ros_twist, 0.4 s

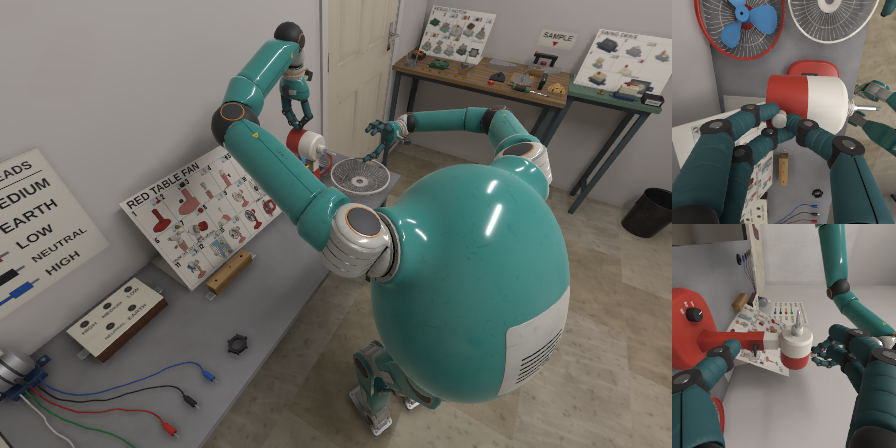R 499 -121 238, -26 97 1, -5 -3 100, 89, tips 0 -54 146, 12 53 147, -12 53 147. L 576 97 333, 8 -7 -99, -89 -45 -4, 0, tips 0 9 144, 12 -13 146, -12 5 143. Base. Camera -226 452 796, 59 -37 -71, -51 -86 2

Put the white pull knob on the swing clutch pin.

right_twist: {linear: {x: 0.000, y: 0.000, z: 0.000}, angular: {x: 0.00, y: 0.00, z: 0.00}}
right_gripper: {position: 0.090}
right_thumb: {thumb_x: 0.000, thumb_y: 0.000, thumb_z: 0.000}
right_index: {index_x: 0.000, index_y: 0.000, index_z: 0.000}
right_middle: {middle_x: 0.000, middle_y: 0.000, middle_z: 0.000}
left_twist: {linear: {x: 0.000, y: 0.000, z: 0.000}, angular: {x: 0.00, y: 0.00, z: 0.00}}
left_gripper: {position: 0.004}
left_thumb: {thumb_x: 0.000, thumb_y: 0.056, thumb_z: 0.023}
left_index: {index_x: 0.000, index_y: -0.060, index_z: 0.024}
left_middle: {middle_x: 0.000, middle_y: -0.036, middle_z: 0.015}
cmd_vel: {linear: {x: 0.000, y: 0.000}, angular: {z: 0.000}}
